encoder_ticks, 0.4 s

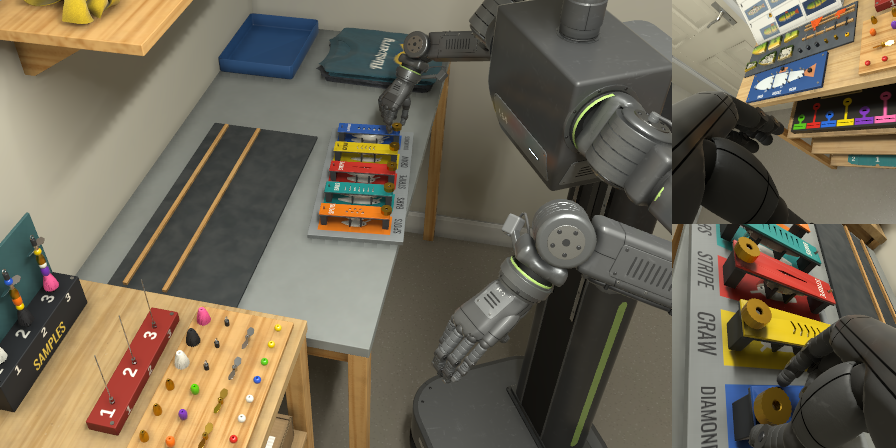R joints -52 31 51 90 95 -68 -85, 146 -537 887, -1 0 -100, 87 49 -1, 21, tips 13 16 105, 13 62 105, 6 37 61, -8 34 52, -18 32 49. L joints 116 104 -101 136 -109 77 -137, 379 389 1194, 0 0 -100, -99 -17 0, 81, tips 13 10 103, 18 -89 104, 3 -90 105, -11 -90 102, -24 -88 86. Torso joints 861. Base. Camera 698 927 1963, -19 -72 -67, -96 27 -2
1456,2399,2628,3075,3126,1271,1084,21,13,16,105,13,62,105,6,37,61,-8,34,52,-18,32,49,3369,3231,898,3594,809,2924,487,81,13,10,103,18,-89,104,3,-90,105,-11,-90,102,-24,-88,86,861,0,0,2048

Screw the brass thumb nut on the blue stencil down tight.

1396,2644,2472,2950,3297,1161,681,11,12,22,104,13,56,105,6,36,63,-8,34,55,-17,33,50,3369,3231,898,3594,808,2923,486,81,13,10,103,18,-89,104,3,-90,105,-11,-90,102,-24,-88,86,861,0,0,2048
